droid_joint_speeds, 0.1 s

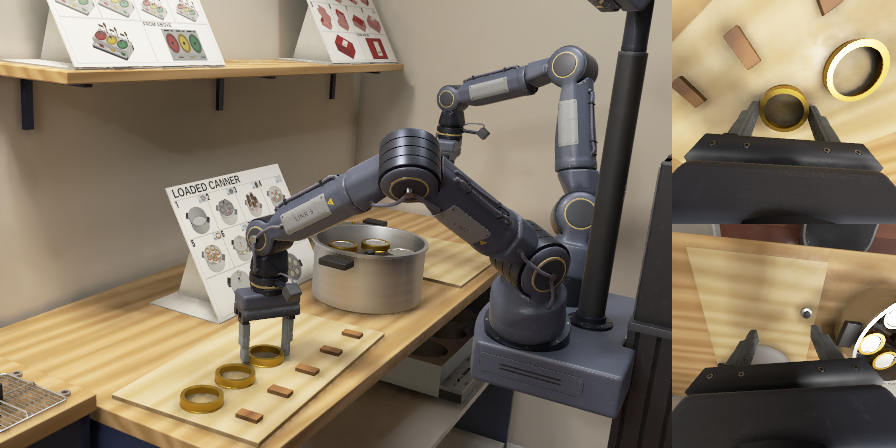R joints -15 14 -29 92 -14 72 -18, 431 -338 232, 0 0 -100, -17 99 0, 76. L joints 51 41 36 90 -51 58 -28, 465 426 26, 0 0 -100, 55 84 0, 70. Torso joints 537. Base. Camera -241 1505 613, 46 -85 -25, -87 -49 7

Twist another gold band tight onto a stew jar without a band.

[0.00, 0.00, 0.00, 0.00, 0.00, 0.00, 0.00, 0.31, 0.00, -0.05, 0.02, 0.00, 0.04, 0.05, -0.02, 0.47, 0.001, 0.000, 0.000, 0.00]
